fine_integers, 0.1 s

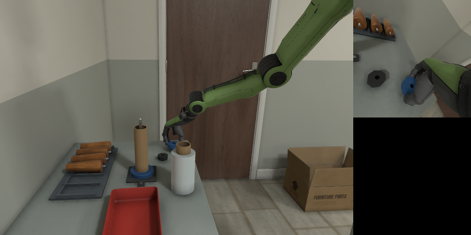R 495 -486 834, 0 0 -100, 66 -75 0, 48, tips 15 13 124, 24 76 125, 6 76 125, -10 43 57. Camera 599 451 1251, -12 -95 -30, -99 12 1
49518,-48631,83399,-29349,-11094,14,4789,1530,1306,12414,2411,7597,12525,605,7594,12540,-1010,4254,5678

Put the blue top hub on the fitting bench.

49437,-48592,82581,-29236,-11351,6,3242,1590,2075,12433,2325,7197,12436,606,7120,12439,-1009,4224,5597
